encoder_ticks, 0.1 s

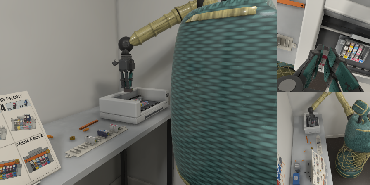R joints 146 45 24 112 121 62 -147, 673 -345 199, 0 1 -100, 6 -100 -1, 14. Torso joints 594. Base. Camera -109 667 409, 56 -81 -20, -82 -57 -2
3714,2565,2321,3319,3423,2753,377,14,594,0,0,2048

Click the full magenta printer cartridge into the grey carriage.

3720,2601,2295,3281,3406,2776,321,0,593,0,0,2048
